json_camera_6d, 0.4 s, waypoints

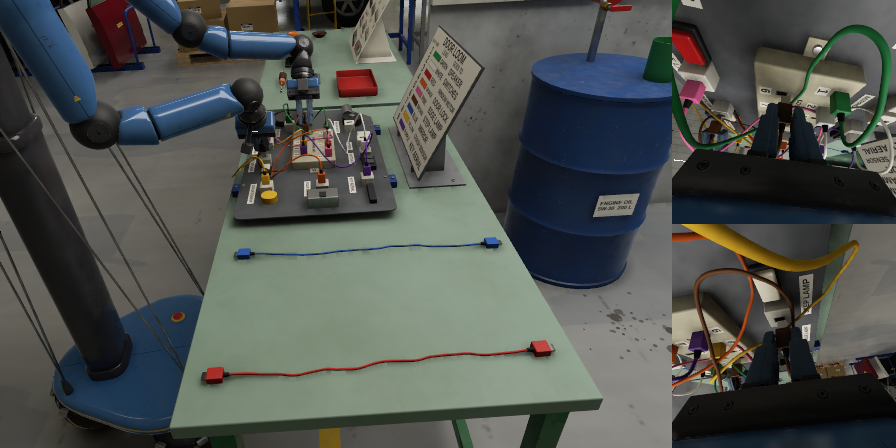R -201 -215 1292, 1 35 94, -100 6 -2, 18. L -91 -303 1410, 6 100 -4, 100 -6 1, 18. Base. Camera 634, -4 -82 -56
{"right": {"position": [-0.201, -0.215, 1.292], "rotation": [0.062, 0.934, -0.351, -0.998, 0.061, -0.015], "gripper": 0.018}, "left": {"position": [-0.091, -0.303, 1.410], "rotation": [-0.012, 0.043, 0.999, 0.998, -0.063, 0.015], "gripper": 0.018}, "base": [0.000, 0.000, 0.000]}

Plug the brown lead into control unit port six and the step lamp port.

{"right": {"position": [-0.197, -0.214, 1.290], "rotation": [0.062, 0.934, -0.352, -0.998, 0.061, -0.015], "gripper": 0.000}, "left": {"position": [-0.096, -0.303, 1.412], "rotation": [-0.011, 0.042, 0.999, 0.998, -0.062, 0.014], "gripper": 0.000}, "base": [0.000, 0.000, 0.000]}
